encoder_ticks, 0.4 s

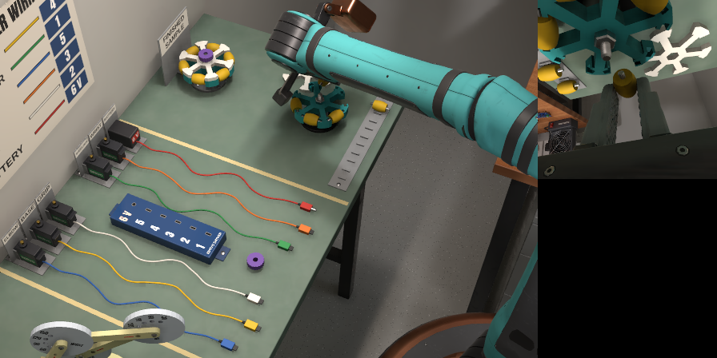R joints 6 -7 113 -36 67 84, 597 -179 88, 12 -56 -82, 98 21 1, 20. Camera -41 738 1164, 41 -47 -78, -78 -63 -2
2118,1964,3331,1637,2806,3009,20

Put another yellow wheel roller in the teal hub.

2085,2057,3252,1653,2973,3269,0
